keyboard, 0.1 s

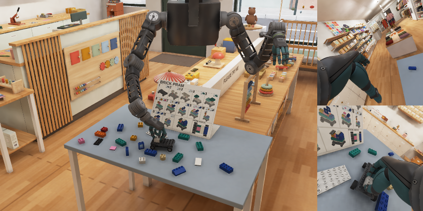R -24 900 1503, 1 100 6, 97 0 -24, 26, tips 15 26 124, 23 67 125, 6 67 125, -10 42 56. L 614 492 1558, -4 94 -34, 8 34 94, 96, tips 15 12 123, 21 -106 124, 4 -106 125, -13 -107 122. Base. Camera 959, -1 42 91, 100 2 0

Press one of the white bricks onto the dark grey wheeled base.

R> x15
